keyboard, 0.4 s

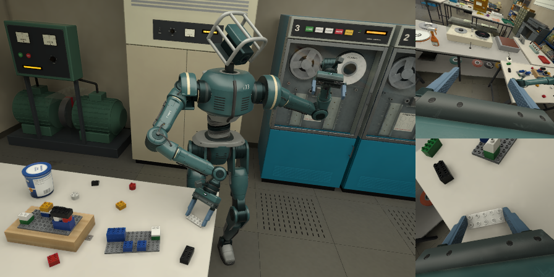R 10 802 870, -40 77 -49, -78 0 63, 78. L 537 305 1127, -26 43 -86, -96 -3 28, 110. Base. Camera 818, 3 44 90, 100 -7 0

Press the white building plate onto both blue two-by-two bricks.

R> a10 r30 s8 q2 x10
